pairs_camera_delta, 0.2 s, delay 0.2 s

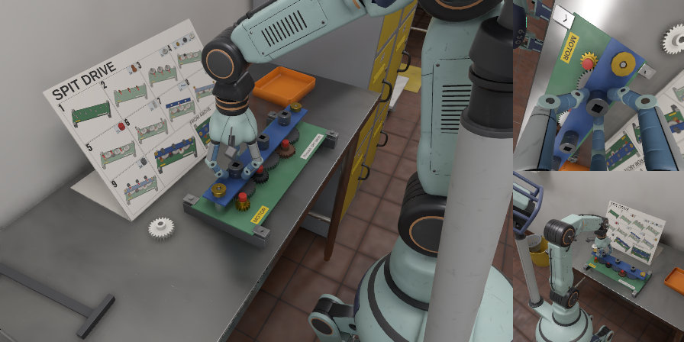R -44 -4 817, 0 75 67, -87 -33 37, 31, tips 0 -24 147, 20 12 146, -21 12 146. Base. Camera 1499, 1 -75 -67

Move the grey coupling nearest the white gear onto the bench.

position x=+0 y=+0 z=+0 rotation rx=+0.1 ry=-0.1 rz=-0.1 grip=-18 thumb thumb_x=+0 thumb_y=+4 thumb_z=-3 index index_x=-10 index_y=-6 index_z=-4 middle middle_x=+10 middle_y=-6 middle_z=-4 | base forward=+0 left=+0 turn_left=+0.0
